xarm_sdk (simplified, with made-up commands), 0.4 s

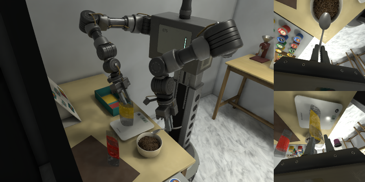R 453 -40 178, -8 48 -87, -98 -18 -1, 30. L 480 264 205, -6 26 -96, -98 -20 1, 8. Base. Camera 1058 604 808, -61 -58 -54, -70 72 3
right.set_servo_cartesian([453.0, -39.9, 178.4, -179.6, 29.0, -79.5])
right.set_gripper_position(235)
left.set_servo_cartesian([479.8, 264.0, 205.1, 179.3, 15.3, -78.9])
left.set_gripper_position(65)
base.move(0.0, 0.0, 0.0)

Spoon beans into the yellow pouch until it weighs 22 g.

right.set_servo_cartesian([452.5, -40.9, 224.0, -179.6, 28.9, -79.5])
left.set_servo_cartesian([479.7, 264.0, 205.3, 179.3, 15.3, -78.9])
left.set_gripper_position(1)
base.move(0.1, 0.0, 0.0)
